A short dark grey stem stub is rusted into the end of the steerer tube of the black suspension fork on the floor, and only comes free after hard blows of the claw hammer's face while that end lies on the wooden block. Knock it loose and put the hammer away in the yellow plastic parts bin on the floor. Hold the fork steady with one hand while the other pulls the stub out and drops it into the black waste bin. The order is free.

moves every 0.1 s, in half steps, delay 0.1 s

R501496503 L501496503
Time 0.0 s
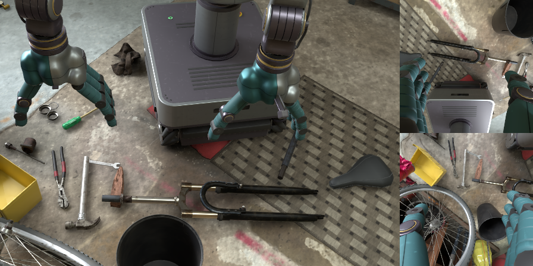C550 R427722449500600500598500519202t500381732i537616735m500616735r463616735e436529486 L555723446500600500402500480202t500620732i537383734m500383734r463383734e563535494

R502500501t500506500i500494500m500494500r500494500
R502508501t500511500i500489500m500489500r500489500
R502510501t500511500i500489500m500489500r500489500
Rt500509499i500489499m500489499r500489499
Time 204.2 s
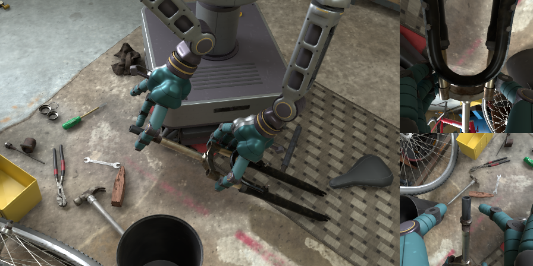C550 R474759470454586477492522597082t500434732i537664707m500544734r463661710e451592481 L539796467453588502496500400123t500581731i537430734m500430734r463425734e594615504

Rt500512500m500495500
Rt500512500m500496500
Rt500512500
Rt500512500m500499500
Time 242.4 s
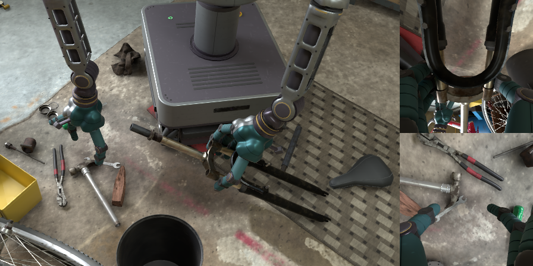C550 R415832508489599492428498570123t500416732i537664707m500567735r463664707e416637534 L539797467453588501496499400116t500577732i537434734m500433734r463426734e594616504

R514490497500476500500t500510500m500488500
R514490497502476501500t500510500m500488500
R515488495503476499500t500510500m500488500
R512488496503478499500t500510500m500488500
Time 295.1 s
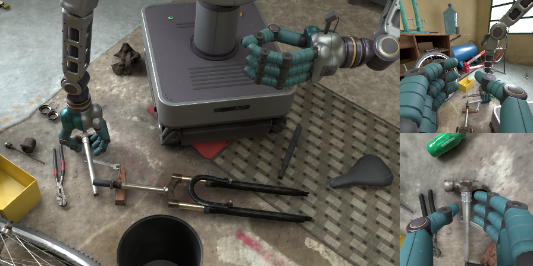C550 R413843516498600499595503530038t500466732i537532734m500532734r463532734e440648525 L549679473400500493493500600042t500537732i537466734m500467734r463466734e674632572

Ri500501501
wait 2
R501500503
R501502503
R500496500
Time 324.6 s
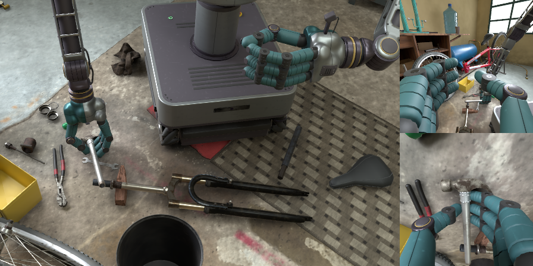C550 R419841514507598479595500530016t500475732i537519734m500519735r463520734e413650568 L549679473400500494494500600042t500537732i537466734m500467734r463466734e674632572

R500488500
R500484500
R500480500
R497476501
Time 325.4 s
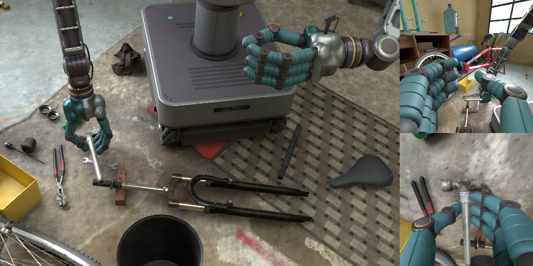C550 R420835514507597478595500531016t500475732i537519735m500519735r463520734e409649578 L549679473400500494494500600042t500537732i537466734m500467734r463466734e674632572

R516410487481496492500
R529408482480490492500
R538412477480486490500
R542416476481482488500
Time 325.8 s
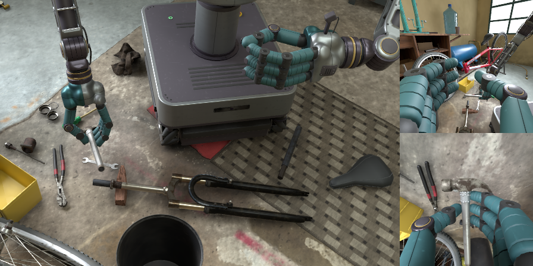C550 R423819510511594468594501534016t500475732i537519735m500519735r463520734e401641595 L549679473400500494494500600042t500537732i537466734m500467734r463466734e674632572

R545416475484480487500
R545416475484480487500
R547416474484480487500
R547420476484478487500
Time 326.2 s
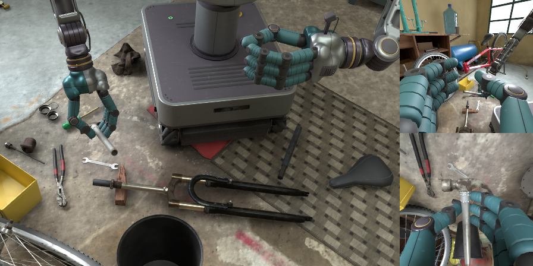C550 R431802505521589459589500545016t500475732i537519735m500519735r463520734e393631598 L548679473400500494494500600042t500537732i537466734m500467734r463466734e674632572

R547420474484478487500
R546422473485478485500
R547422476485478485500
R545424475487476484500i500490496m500488495
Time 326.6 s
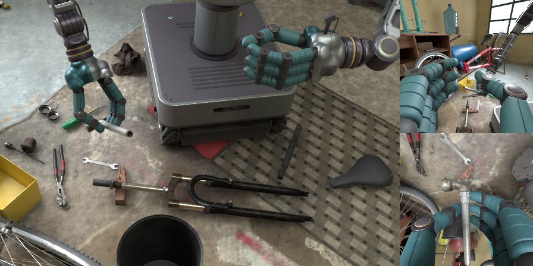C550 R440787500534582453582499557016t500475732i537519735m500519735r463520734e385620591 L549679473400500494494500600042t500537732i537466734m500467734r463466734e674632572

R547428476487476484500
R546430473487474484500
R548432477490474483500e493450396
R546432473490474483500e501458397
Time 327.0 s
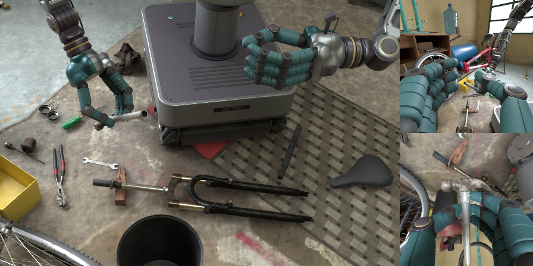C550 R450773494549573452572498569015t500475732i537519735m500519735r463520734e380609576 L548679473400500494494500600042t500537732i537466734m500467734r463466734e674632572

R547436476490472481500e509466400
R547438476490472481500e515474400
R547440474490472481500e518478408
R548442472490472481500e523488417
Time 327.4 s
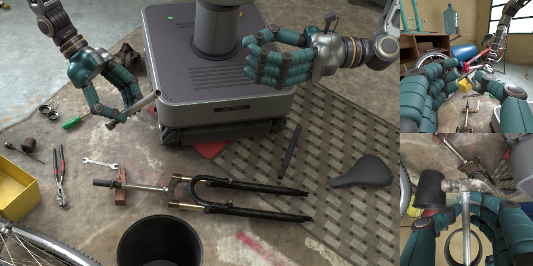C550 R460760489565562457558496581015t500475732i537519735m500519735r463520734e381601559 L549679473400500493493500600042t500537732i537466734m500467734r463466734e674632572

R548442472490472481500e527494423
R547442474490472483500
R547442474490472483500
R549442475490472481500
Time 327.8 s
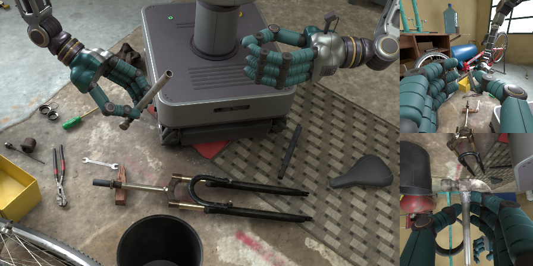C550 R470748484580550467541495591015t500475732i537519734m500519735r463520734e385599544 L549679473400500493493500600042t500537732i537466734m500467734r463466734e674631572

R551444476490472481500
R553448476492474482500
R554450479492474482500
R555452482495474481500
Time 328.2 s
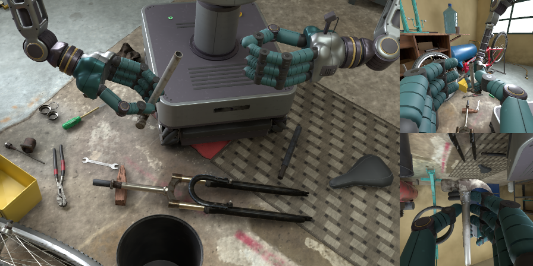C550 R481737480591537481522497597015t500475732i537519734m500519735r463520734e392599531 L549679473400500494494500600042t500537732i537466734m500467734r463466734e674631572

R556454484497472481500
R557458487497472481500
R559460487499472482500
R562464491499474480500e564544455
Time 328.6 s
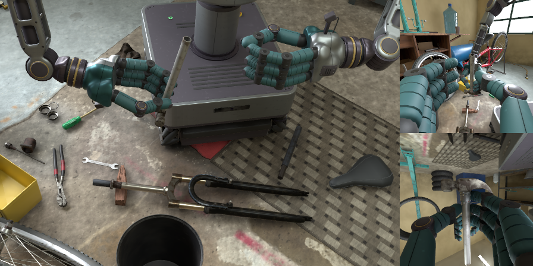C550 R492728477597525499502498600015t500475732i537519734m500519735r463520734e402603519 L549679473400500494494500600042t500537732i537466734m500467734r463466734e674631572

R563464489501474481500e568546456
R564466492501472481500e576548458
R564464492501472483500
R559468492501476483500
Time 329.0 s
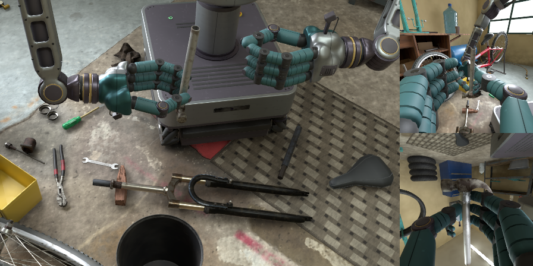C550 R504721475598512518482498598015t500475732i537519734m500519735r463520734e416611509 L549679473400500494494500600042t500537732i537466734m500467734r463466734e674632572

R552472493502480486500
R543478496501484487500
R534480497499488491500
R520488499500494496500i500489496
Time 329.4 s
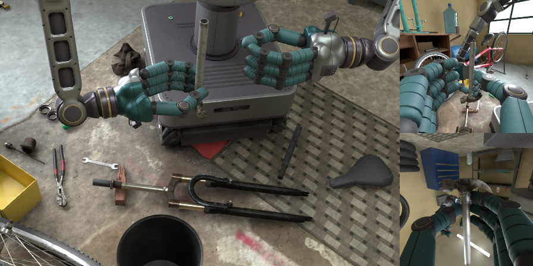C550 R515716474594503534466499594015t500475732i537519734m500519735r463520734e431618503 L549679473400500494494500600042t500537732i537466734m500467734r463466734e674631572

hold
hold
R499494502501502498500
hold
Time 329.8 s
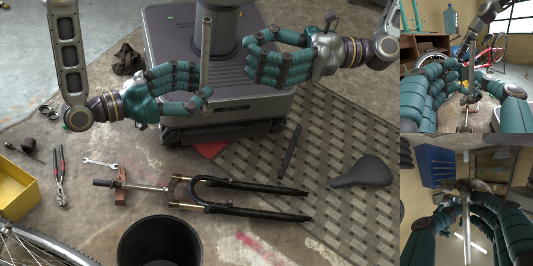C550 R517715474593501537463500593015t500475732i537519734m500519735r463520734e434619501 L549679473400500493493500600042t500537732i537466734m500467734r463466734e674632572

hold
hold
L480496507t500498499e498494488
L461496512t500495499i500501500m500502500r500501500e499488480
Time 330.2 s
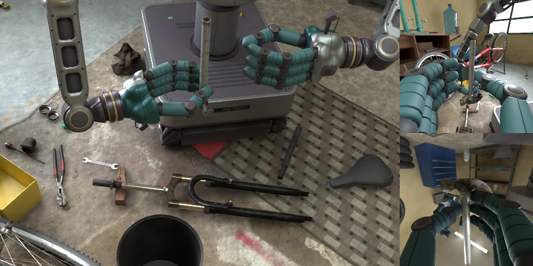C550 R517715474593500537463500593015t500475732i537519734m500519735r463520734e434620502 L549679473400500493493500600042t500536732i537466734m500467734r463466734e674632572

L437498517t500499500i500500501m500501500r500500501e495496481
L430500519t500497500i500501500m500501500r500501500
L423498518t500502500
L428496512
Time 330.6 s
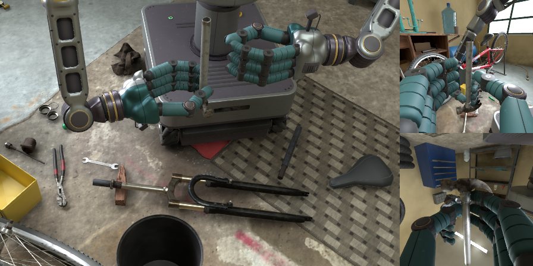C550 R517715474593500537463500593015t500475732i537519734m500519735r463520734e434620502 L536679476400500494494500600038t500534731i537467735m500468734r463467735e673631569

L438498505
L447498502e483504478
L461496499e489496474
L472496499e495490476
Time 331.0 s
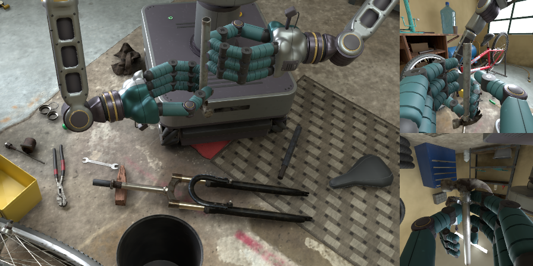C550 R517715474593500537463500593015t500475732i537519734m500519735r463520734e434620502 L523679476400500494494500600040t500536731i537467734m500468734r463467734e669633565

L487498499e497494486
R502494501 Le498498495
hold
hold
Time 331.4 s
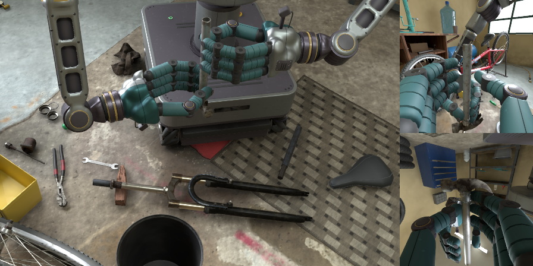C550 R517715474593500537463500593015t500475732i537519734m500519735r463520734e434620502 L521679476400500494494500600040t500536731i537467734m500468734r463467734e669632562

hold
Lt500496500i500504500m500504500r500504500
hold
Li500504500m500504500r500504500
Lt500496500i500504500m500504500r500504500
Li500504500m500504500r500504500
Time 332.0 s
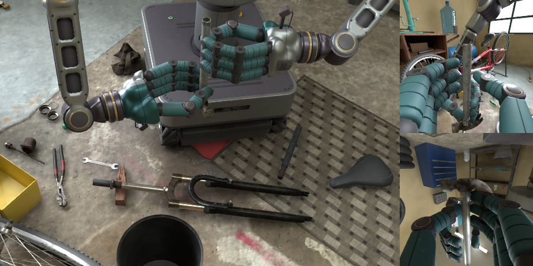C550 R517715474593500537463500593015t500475732i537519734m500519735r463520734e434620502 L521679476400500494494500600032t500532731i537471734m500471734r463471734e669632562

Lt500496500i500504500m500504500r500504500
Lt500496500i500504500m500504500r500504500
Li500504500m500504500r500504500
Lt500496500i500504500m500504500r500504500
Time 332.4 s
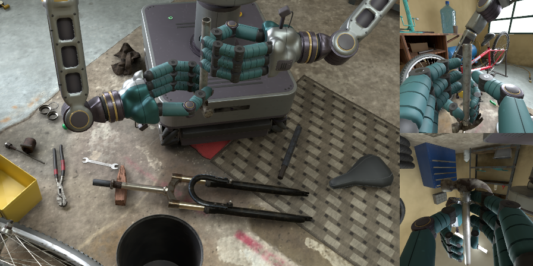C550 R517715474593500537463500593015t500475732i537519734m500519735r463520734e434620502 L521679476400500494494500600023t500528731i537476734m500476734r463476734e669632562

Li500504500m500504500r500504500
Lt500501500i500504500m500504500r500504500
Li500505500m500499500r500499500
Lt500494498i500502499m500502499r500502499
Lt500485495i500504498m500505498r500505498
Lt500479493i500507497m500510497r500510497
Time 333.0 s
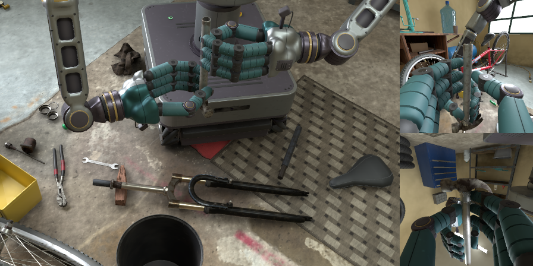C550 R517715474593500537463500593015t500475732i537518734m500519735r463520734e434620502 L521679476400500494494500600019t500527731i537480735m500479734r463479734e669632562

Lt500482493i500508497r500509497
Li500509496r500510496
Lm500510496
hold
Li500509497r500509497
Rt500518493i500489495
R501496503t500513495i500491496m500491497r500494498
Rt500505498i500497499m500497499r500498499
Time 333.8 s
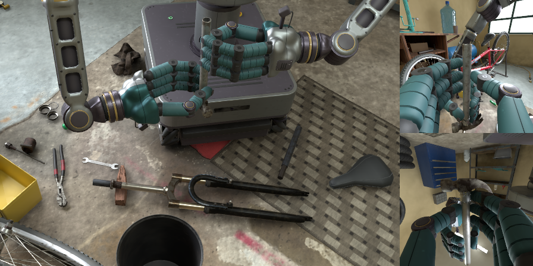C550 R517715474593500537463500593015t500475732i537518734m500519735r463520734e434620502 L521679476400500493493500600016t500524731i537480734m500480734r463479734e669632562

Rt500499500i500501500m500501500r500501500
Rt500499500i500501500
Rt500498500i500502500m500502500r500502500
Rt500498500i500502500m500502500r500503500
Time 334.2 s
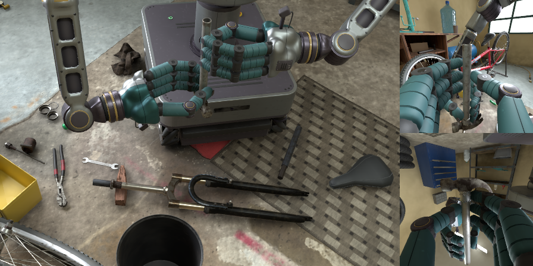C550 R517715474593500537463500593019t500473732i537520734m500520735r463521735e434620502 L521680476400500493493500600016t500524731i537480734m500480734r463479734e669632562

Rt500494500i500507500m500507500r500506500
Rt500492500i500510500m500510500r500508500
Rt500495500r500507500
hold
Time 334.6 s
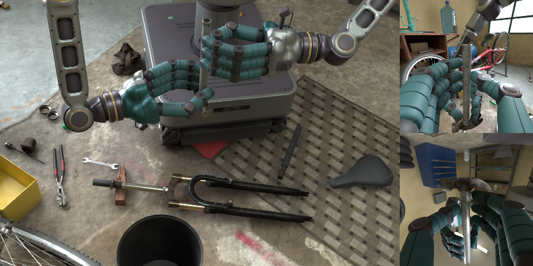C550 R517715474593500537463500593032t500467732i537528734m500528735r463528734e434620502 L521680476400500494494500600016t500524731i537480734m500480734r463479734e669632562

Rm500502499
hold
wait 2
R499496502500506500500 L500494504500496500500
R500494504500514500500 L500494504500492500500
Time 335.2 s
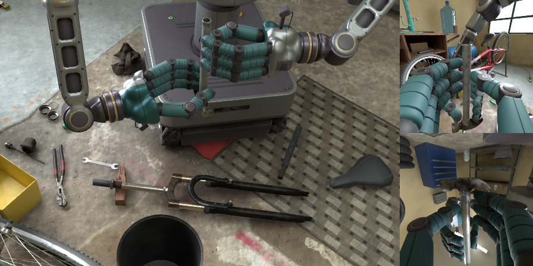C550 R517715474593500537463500593036t500466732i537531735m500531734r463530735e434620502 L521680476400500493493500600016t500524731i537480734m500480734r463479734e669632562

R499492508497526501500 L500494506500488500500
R498488510497532501500 L500494506499484502500
R496490509500538500500 L500494506499482502500
R499492508500540500500 L500494506499480502500
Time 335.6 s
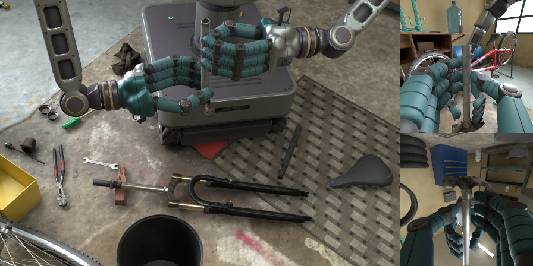C550 R517714475598500520480501598036t500466732i537531734m500531734r463531735e423615506 L521680476401501484484500599016t500524731i537479735m500479734r463480734e670634568

R500496511500540500500 L500494504499480502500
R500496511500538500500e428502581 L500494506497480501500i500511496m500511496r500509497
R501496509500540500500e432508587 L500494506499480502500
R501494509500540500500e439512592 L497494507499480502500
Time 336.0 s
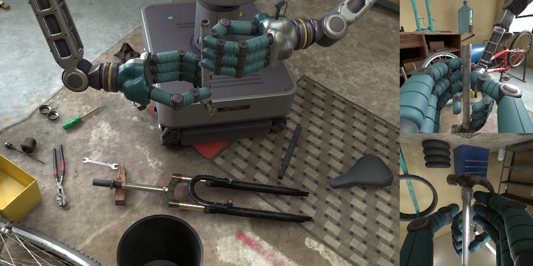C550 R517714475600500493507500600036t500466732i537530734m500531734r463531735e407612520 L521680476404501471471501596016t500524731i537479735m500479734r463480734e671638579

R503494510500540500500 L500494506499482502500
R503496510498540499500i500501501 L500494506499482502500
R503496510498540499500i500501500 L500496506499482502500
R503496510500540500500 L500494506499480502500
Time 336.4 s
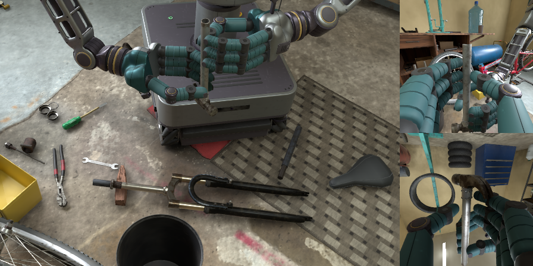C550 R517714476594500466534501594036t500466732i537531735m500531734r463531735e396615539 L520680477409501458458501591016t500524731i537480735m500479734r463479734e670643591

R503494508500538500500 L500494506499482502500
R503494508501534498500 L498494506500484500500
R502494505501528498500 L498496504500488500500
R502494505500520500500 L499494502500490500500
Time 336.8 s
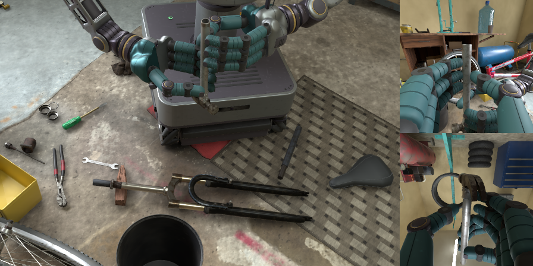C550 R517714477583500444556500583037t500466732i537531734m500531734r463531735e391623561 L520680477415500447447501585016t500524731i537479735m500479734r463479734e665649603

R501496503500512500500
hold
hold
hold
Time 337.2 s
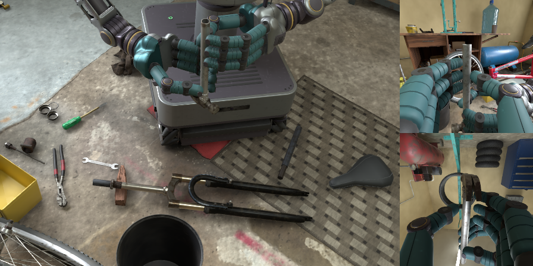C550 R517714477578500438562500578037t500466732i537531734m500531734r463531735e391627571 L520680477417500444444501583016t500524731i537480734m500479734r463479734e663651607

R501498503499504497500
R502500505502510496500 L501494503t500485495r500510496
R503502508502514494500
R503500508502516494500
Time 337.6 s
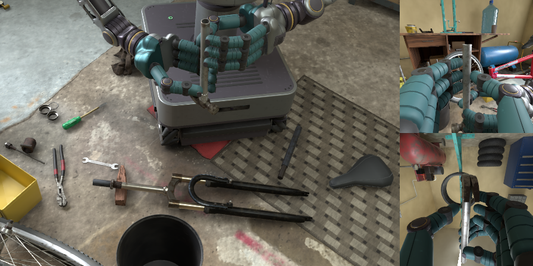C550 R517715477576499435565498576037t500466732i537531734m500531734r463531735e392629574 L520680477417500445445501583016t500524731i537480734m500479734r463479734e663651606

R504502506502514494500
R504500506502512494500e518528546
R501500503
hold
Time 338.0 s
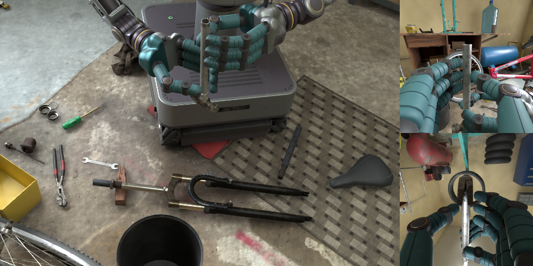C550 R518715478569498428572494569037t500466732i537531734m500531734r463531735e395635583 L520680477417500445445501583016t500524731i537480734m500480734r463480734e664651607

hold
Rt500503500i500498500m500498500r500497500
Rt500505500i500495500m500496500r500495500
Rt500505500
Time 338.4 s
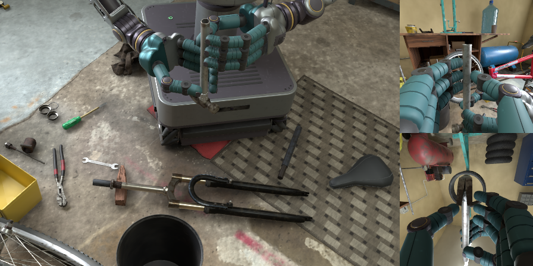C550 R518715478569498428572494569035t500467732i537531734m500530734r463529735e396636584 L520680477417500445445501583016t500524731i537480734m500480734r463480734e663651606

Rt500505500i500495500m500496500r500495500
Rt500505500i500495500m500496500r500495500
Rt500505500i500495500m500496500r500495500
Rt500505500i500495500m500496500r500495500
